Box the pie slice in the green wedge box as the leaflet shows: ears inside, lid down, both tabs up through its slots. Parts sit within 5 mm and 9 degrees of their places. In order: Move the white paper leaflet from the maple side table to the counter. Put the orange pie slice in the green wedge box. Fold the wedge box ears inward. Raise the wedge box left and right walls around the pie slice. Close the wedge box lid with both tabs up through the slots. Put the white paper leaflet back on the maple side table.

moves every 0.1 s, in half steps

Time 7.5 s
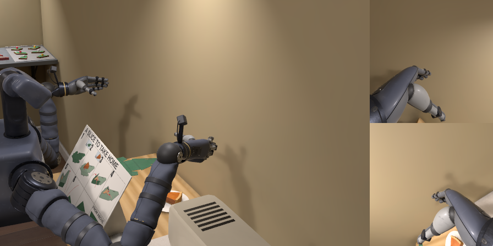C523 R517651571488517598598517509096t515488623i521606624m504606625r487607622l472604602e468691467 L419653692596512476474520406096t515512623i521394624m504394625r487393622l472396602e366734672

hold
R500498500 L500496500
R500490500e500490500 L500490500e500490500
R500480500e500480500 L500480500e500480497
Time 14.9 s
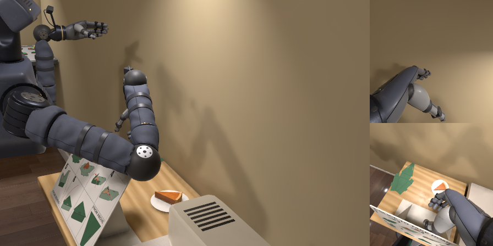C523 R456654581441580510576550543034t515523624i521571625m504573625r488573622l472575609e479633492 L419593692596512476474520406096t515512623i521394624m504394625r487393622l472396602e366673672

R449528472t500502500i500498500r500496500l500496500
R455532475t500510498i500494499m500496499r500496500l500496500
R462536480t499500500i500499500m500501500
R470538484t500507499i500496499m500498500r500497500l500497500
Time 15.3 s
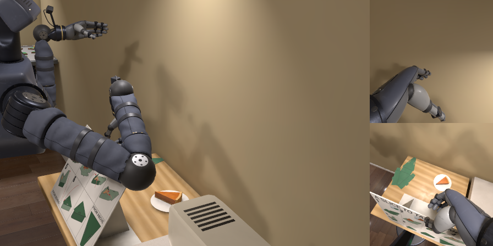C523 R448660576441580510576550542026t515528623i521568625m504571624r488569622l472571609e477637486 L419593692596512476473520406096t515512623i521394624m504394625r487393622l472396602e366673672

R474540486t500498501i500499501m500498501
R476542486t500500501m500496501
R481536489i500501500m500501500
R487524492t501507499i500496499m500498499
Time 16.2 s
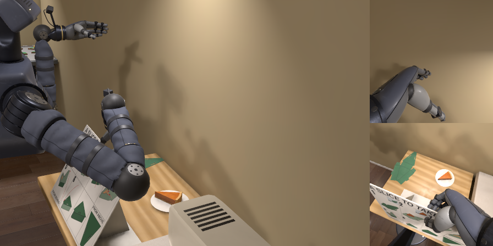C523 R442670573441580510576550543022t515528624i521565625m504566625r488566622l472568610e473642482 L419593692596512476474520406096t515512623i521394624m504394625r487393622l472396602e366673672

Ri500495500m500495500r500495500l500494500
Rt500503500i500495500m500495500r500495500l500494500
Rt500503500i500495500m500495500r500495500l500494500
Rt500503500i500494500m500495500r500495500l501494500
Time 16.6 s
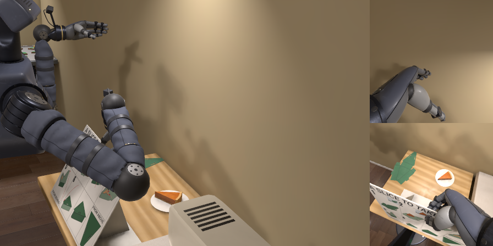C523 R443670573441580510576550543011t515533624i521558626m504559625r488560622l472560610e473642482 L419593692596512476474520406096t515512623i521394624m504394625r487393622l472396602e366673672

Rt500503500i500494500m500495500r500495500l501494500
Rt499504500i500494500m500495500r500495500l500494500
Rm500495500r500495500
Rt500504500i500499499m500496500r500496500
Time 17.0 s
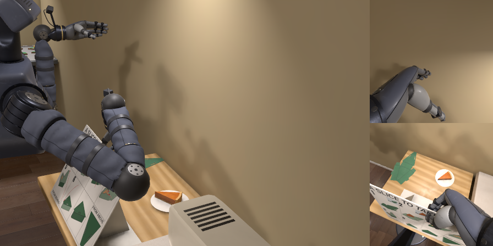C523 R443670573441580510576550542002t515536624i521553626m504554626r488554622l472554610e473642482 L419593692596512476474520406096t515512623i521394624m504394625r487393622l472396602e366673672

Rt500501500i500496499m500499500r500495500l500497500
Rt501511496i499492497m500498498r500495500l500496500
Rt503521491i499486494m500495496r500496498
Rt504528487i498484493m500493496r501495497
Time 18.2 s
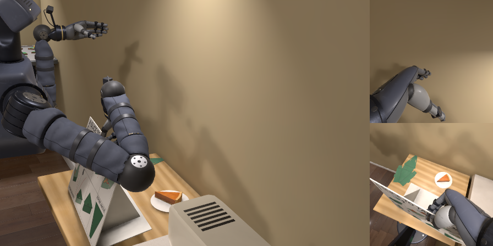C523 R443659573442581510576549543000t515538624i520551626m504551624r488549621l473548609e476636485 L419593692596512476474520406096t515512623i521394624m504394625r487393622l472396602e366673672

R500472500
R500488500
hold
hold
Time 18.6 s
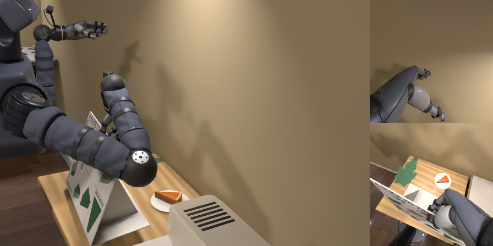C523 R443655573441580510576550542000t514538624i520551626m504551624r488549621l473548609e477634486 L419593692596512476474520406096t515512623i521394624m504394625r487393622l472396602e366673672

hold
Li499500500m500507500r500502500
Li497500500m500533494r500520501l501508504
Li495500500m501555473r501551487l503537506
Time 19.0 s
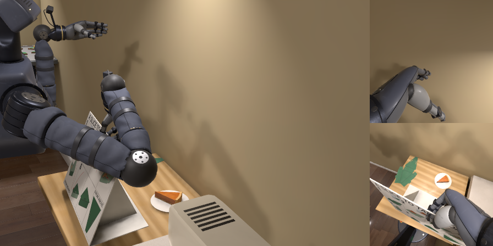C523 R443655573441580510576550543000t514538624i520551626m504551624r488549621l473548609e477634486 L419593692596512476474520406096t515512623i521394624m504399625r487395622l472396602e366673672

Li495500500m502550457r502562457l507561486
Lm502527461r502541448l506553460
Lr502515463l504526456
Lm501503492r501501487l500503474
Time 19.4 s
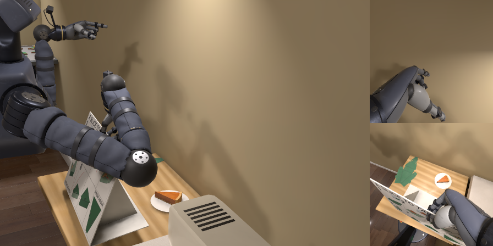C523 R443655573441580510576550543000t514538624i520551626m504551624r488549621l473548609e477634486 L419593692596512476474520406072t515512623i515395624m506456580r490460572l479462571e366673672

Rt504528487m500496499 Lm500501495l500500492
Lm500500496r500499496l501500495
hold
Lr500500498l500500498
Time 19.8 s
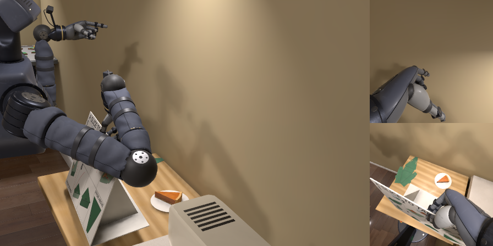C523 R443655573441580510576550543000t515538624i520551626m504551625r488549621l473548609e477634486 L419593692596512476474520406072t515512623i515395624m506456575r490460567l479461561e366673672

Lr500500499l500500499
hold
hold
hold
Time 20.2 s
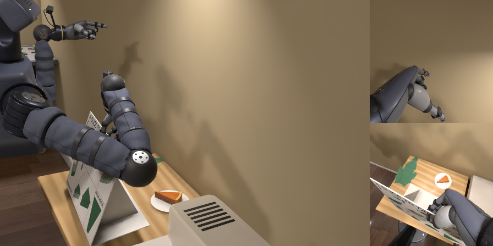C523 R443655573441580510576550543000t515538624i520551626m504551625r488549621l473548609e477634486 L419593692596512476474520406072t515512623i515395624m506456574r490460566l479461560e366673672

hold
hold
hold
hold
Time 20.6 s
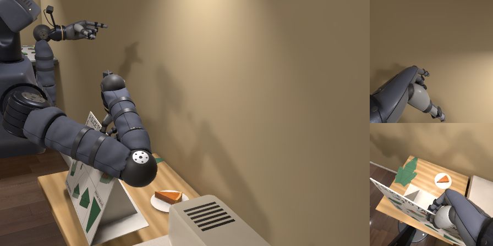C523 R443655573441580510576550543000t515538624i520551626m504551625r488549621l473548609e477634486 L419593692596512476474520406072t515512623i515395624m506456574r490460566l479461560e366673672

hold
hold
hold
hold
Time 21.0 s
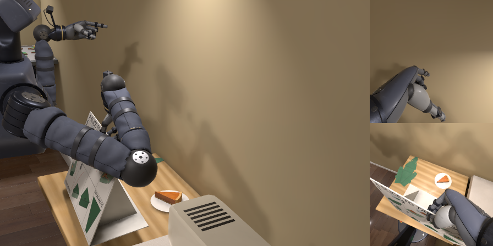C523 R443655573441580510576550543000t515538624i520551626m504551625r488549621l473548609e477634486 L419593692596512476474520406072t515512623i515395624m506456574r490460566l479461560e366673672

hold
hold
hold
hold
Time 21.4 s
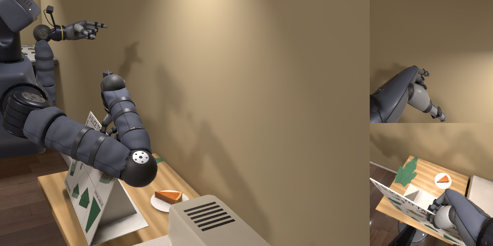C523 R443655573441580510576550543000t515538624i520551626m504551625r488549621l473548609e477634486 L419593692596512476474520406072t515512623i515395624m506456574r490460566l479461560e366673672

hold
hold
hold
hold
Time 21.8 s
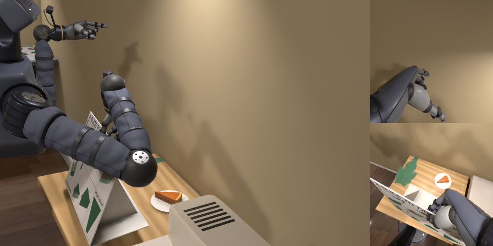C523 R443655573441580510576550543000t515538624i520551626m504551625r488549621l473548609e477634486 L419593692596512476474520406072t515512623i515395624m506456574r490460566l479461560e366673672

hold
hold
hold
hold
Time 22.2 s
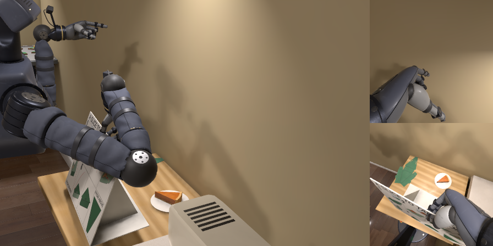C523 R443655573441580510576550543000t515538624i520551626m504551625r488549621l473548609e477634486 L419593692596512476474520406072t515512623i515395624m506456574r490460566l479461560e366673672

hold
hold
hold
hold
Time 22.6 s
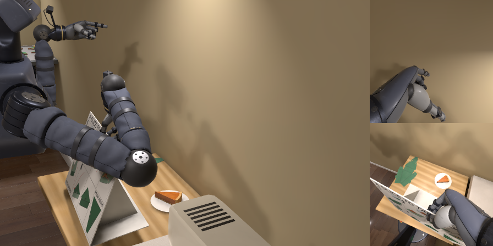C523 R443655573441580510576550543000t515538624i520551626m504551625r488549621l473548609e477634486 L419593692596512476474520406072t515512623i515395624m506456574r490460566l479461560e366673672

hold
hold
hold
hold
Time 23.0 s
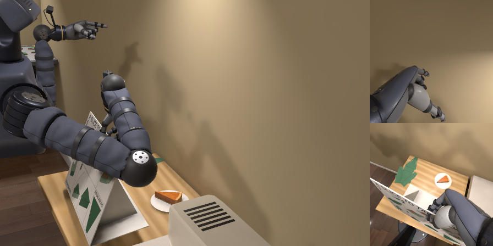C523 R443655573441580510576550543000t515538624i520551626m504551625r488549621l473548609e477634486 L419593692596512476474520406072t515512623i515395624m506456574r490460566l479461560e366673672

hold
hold
hold
hold
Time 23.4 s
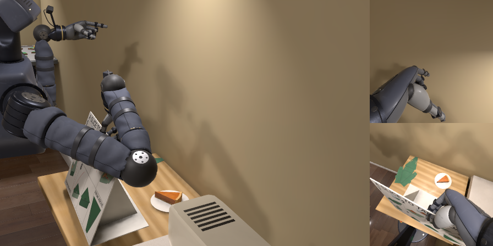C523 R443655573441580510576550543000t515538624i520551626m504551625r488549621l473548609e477634486 L419593692596512476474520406072t515512623i515395624m506456574r490460566l479461560e366673672

hold
hold
hold
hold
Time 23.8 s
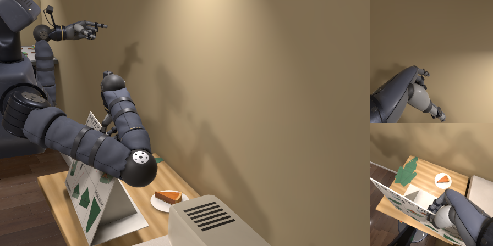C523 R443655573441580510576550543000t515538624i520551626m504551625r488549621l473548609e477634486 L419593692596512476474520406072t515512623i515395624m506456574r490460566l479461560e366673672

hold
hold
hold
hold
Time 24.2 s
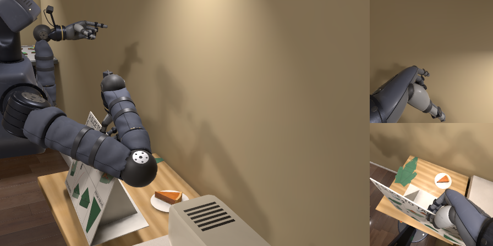C523 R443655573441580510576550543000t515538624i520551626m504551625r488549621l473548609e477634486 L419593692596512476474520406072t515512623i515395624m506456574r490460566l479461560e366673672

hold
hold
Ri499484493m500497499
hold
hold
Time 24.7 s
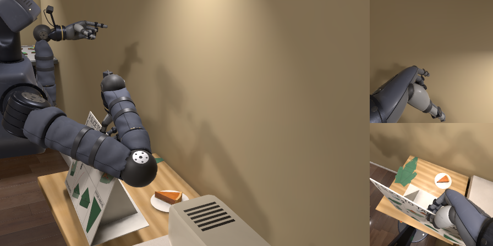C523 R443655573441580510576550543000t515538624i522551626m504551625r488550621l473548609e477634486 L419593692596512476474520406072t515512623i515395624m506456574r490460566l479461560e366673672

hold
hold
hold
hold
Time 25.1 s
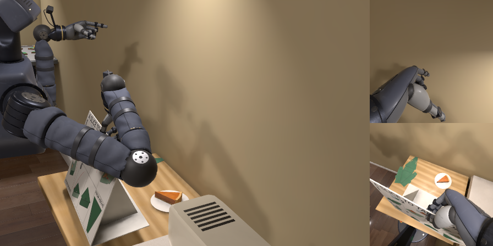C523 R443655573441580510576550543000t515538624i522551626m504551625r487550622l473548609e477634486 L419593692596512476474520406072t515512623i515395624m506456574r490460566l479461560e366673672

hold
hold
hold
hold
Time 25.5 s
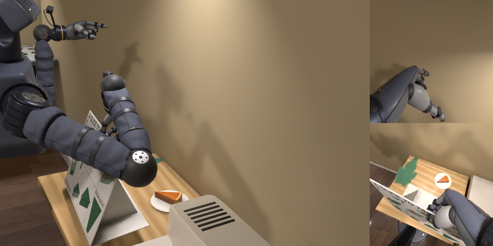C523 R443655573441580510576550543000t515538624i522551626m504551625r487550622l473548609e477634486 L419593692596512476474520406072t515512623i515395624m506456574r490460566l479461560e366673672

hold
hold
Rt505529486
hold
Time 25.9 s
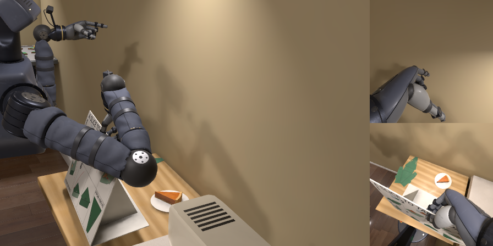C523 R443655573441580510576550543000t515538624i522551626m504551625r487550622l473548609e477634486 L419593692596512476474520406072t515512623i515395624m506456574r490460566l479461560e366673672

L500500500t500498501i500506502
R508496499500502502500 L507504509502498498500t500490502i500510502
R517494496499502506500 L517510521505494497500t500488501
R529490494499504510500 L531520523509492493500t500487501i500505500
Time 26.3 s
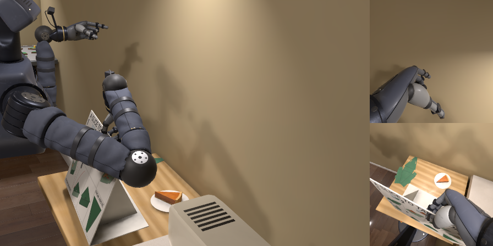C523 R444655572440579510575551542000t515538624i522551626m504551625r488550622l473548609e477634485 L421594694597512478476522406060t515505624i515404626m506456574r490460566l479461560e366675670

R542486492500504512500 L542530518515488492500i500503500
R546484487500506512500 L547540513520486491500i500504500
R548486479500510512500 L549546507524488491500t500504498i500502500
R547488470501514510500 L548552501525488492500t500498500i500510500m500500499r500500499l500499499
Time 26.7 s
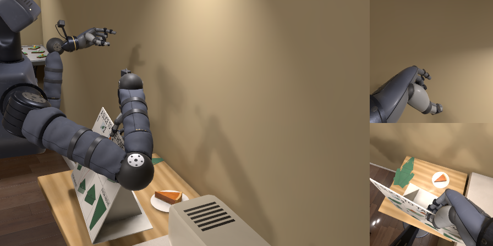C523 R453652570434574514572557538000t515538624i522551626m504551625r488550622l473548609e475633479 L431602698599508487485537408050t515497625i515408626m506456574r490460566l479461560e370684657

R550490463499518506500 L549558495529490492500t500501500i500500499m500500499r499500500l500499500
R551490453500522502500 L550564489534492491500t500492500i500506500r500500499e467538418
R554492445500526502500 L549568483538494491500t500501500i500497500m500500501r500500501e429528443
R555492443500526500500 L544572474542496492500t500495500i500506500m500501500r501500500e403516472
